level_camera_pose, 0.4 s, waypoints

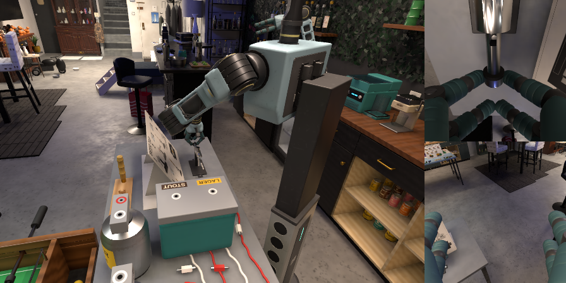R 251 97 1403, -90 35 25, 29 7 95, 112, tips 19 -66 131, 19 66 131, -19 66 131, -19 -66 131. L -72 629 1127, -6 97 25, -97 0 -25, 16, tips 19 14 130, 19 -18 130, -19 -7 128, -19 8 128. Base. Camera 735, 2 49 87, 100 -4 0
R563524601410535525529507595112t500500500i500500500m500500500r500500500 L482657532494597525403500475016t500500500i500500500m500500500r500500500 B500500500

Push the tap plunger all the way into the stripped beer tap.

L482656530493596529403500475001t500491497i500516494m500506497r500494497
